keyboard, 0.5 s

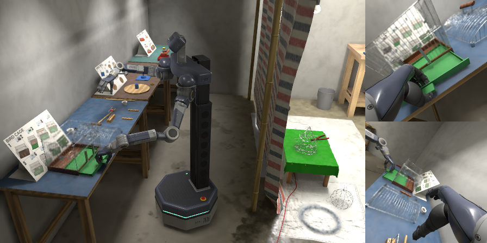R -581 927 2288, -19 91 -38, -41 -42 -81, 96, tips 15 -12 123, 21 106 124, 4 106 125, -13 107 122, -28 104 102. L -499 1152 1703, -18 98 12, 95 20 -24, 22, tips 15 -28 124, 20 -65 126, 4 -66 125, -13 -66 121, -28 -61 109. Base. Camera 1185, 0 46 89, 100 1 0

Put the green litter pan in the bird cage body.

L> a20 w5 x15
